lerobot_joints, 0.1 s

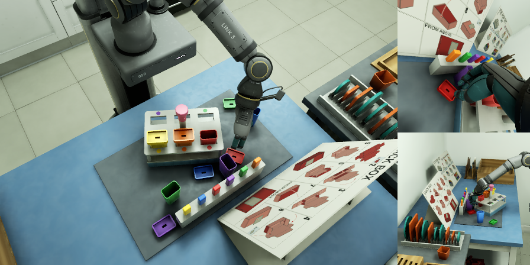R joints -11 40 8 85 -52 55 102, 579 58 89, 0 0 -100, 59 -81 0, 13, tips 12 27 104, 18 52 105, 4 52 105. Torso joints 546. Base. Camera 817 -258 785, -40 29 -87, 56 83 2
{"j1.pos": -10.8, "j2.pos": 40.0, "j3.pos": 8.5, "j4.pos": 85.0, "j5.pos": -52.3, "j6.pos": 54.7, "j7.pos": 102.0, "grip.pos": 16, "thumb_x.pos": 12.5, "thumb_y.pos": 27.0, "thumb_z.pos": 104.5, "index_x.pos": 17.6, "index_y.pos": 52.1, "index_z.pos": 105.3, "middle_x.pos": 3.7, "middle_y.pos": 52.3, "middle_z.pos": 105.1, "t1.pos": 545.6, "forward.pos": 0.0, "left.pos": 0.0, "turn_left.pos": 0.0}

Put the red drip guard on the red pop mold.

{"j1.pos": -11.9, "j2.pos": 45.6, "j3.pos": 7.6, "j4.pos": 84.3, "j5.pos": -54.9, "j6.pos": 52.5, "j7.pos": 108.2, "grip.pos": 16, "thumb_x.pos": 12.4, "thumb_y.pos": 27.0, "thumb_z.pos": 104.5, "index_x.pos": 17.7, "index_y.pos": 52.1, "index_z.pos": 105.7, "middle_x.pos": 3.7, "middle_y.pos": 51.9, "middle_z.pos": 105.4, "t1.pos": 546.0, "forward.pos": 0.0, "left.pos": 0.0, "turn_left.pos": 0.0}
